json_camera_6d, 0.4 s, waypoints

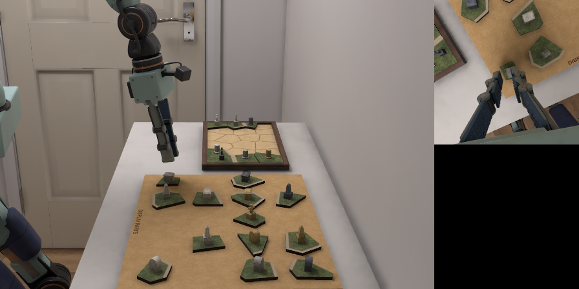R -104 12 1271, 20 93 31, -23 35 -91, 20. Base. Camera 553, 1 -93 -36
{"arm": {"position": [-0.104, 0.012, 1.271], "rotation": [0.952, -0.108, -0.286, -0.232, 0.352, -0.907], "gripper": 0.020}, "base": [0.000, 0.000, 0.000]}

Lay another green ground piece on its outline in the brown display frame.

{"arm": {"position": [-0.106, 0.018, 1.268], "rotation": [0.960, -0.125, -0.252, -0.196, 0.345, -0.918], "gripper": 0.020}, "base": [0.000, 0.000, 0.000]}
